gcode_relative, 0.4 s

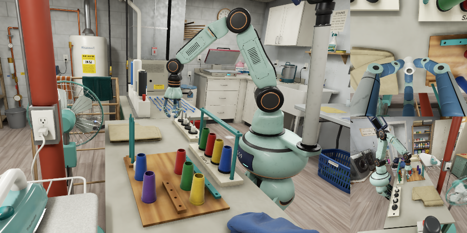R 382 -202 178, 0 0 -100, 48 88 1, 20, tips 0 -17 146, 17 10 146, -15 9 146. Base. Camera 683 919 525, -26 -92 -29, -97 25 5

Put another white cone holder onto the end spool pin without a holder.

G91 G1 X-40.7 Y-86.4 Z2.0 A0.0 B0.0 C0.0 S5.7
M100 (index) -1.3 -0.4 -1.2
M100 (middle) -0.9 0.4 1.0
